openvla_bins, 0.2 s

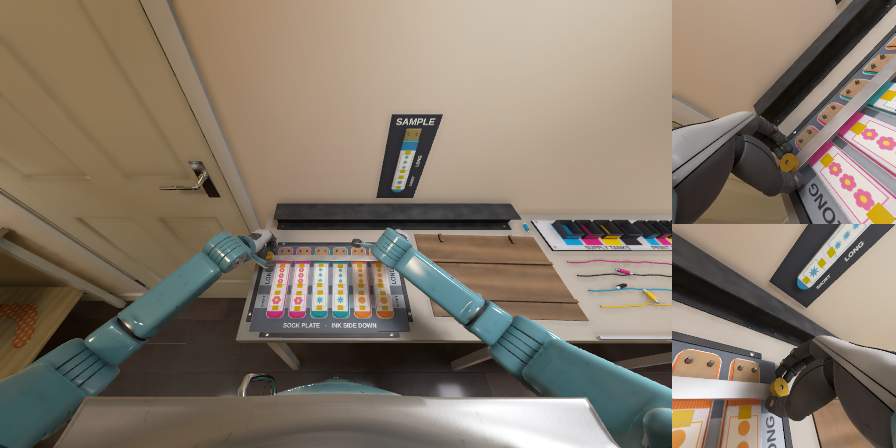R 173 95 694, 4 61 79, 57 -66 49, 31, tips 15 24 124, 24 70 125, 7 69 125. L -208 97 695, 1 61 79, -9 79 -60, 31, tips 16 -24 124, 24 -69 125, 6 -70 125. Base. Head 0 50. Camera 628, 0 -64 -77

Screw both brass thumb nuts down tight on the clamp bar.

128 128 129 128 74 65 82 128 128 128 128 128 128 128 128 128 127 128 128 127 75 66 81 128 128 128 128 128 128 128 128 128 128 128 128 128 128
